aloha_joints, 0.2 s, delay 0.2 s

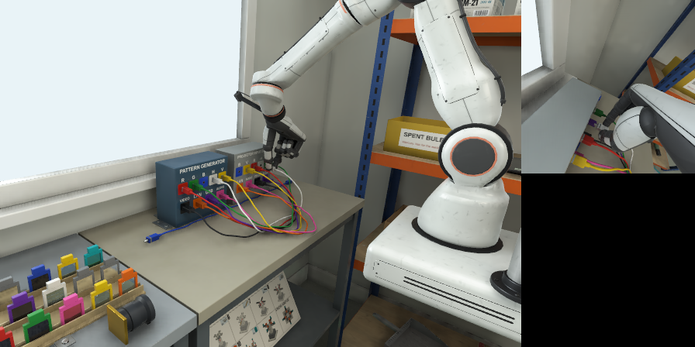R joints -2 21 110 -65 65 112, 615 -113 122, 17 0 -99, -6 -100 -1, 0, tips 22 52 177, 22 82 179, 9 64 89, -15 61 79, -31 59 72. Torso joints 486. Base. Camera 6 783 427, 56 -77 -30, -79 -60 6
[-0.043, 0.359, 1.919, -1.137, 1.128, 1.956, 0.00, 0.022, 0.052, 0.177, 0.022, 0.082, 0.179, 0.009, 0.064, 0.089, -0.015, 0.061, 0.079, -0.031, 0.059, 0.072, 0.486, 0.000, 0.000, 0.000]

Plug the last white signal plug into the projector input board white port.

[-0.042, 0.395, 1.867, -1.133, 1.142, 1.935, 0.00, 0.024, 0.064, 0.173, 0.024, 0.068, 0.175, 0.009, 0.064, 0.089, -0.014, 0.061, 0.079, -0.031, 0.059, 0.072, 0.486, 0.000, 0.000, 0.000]
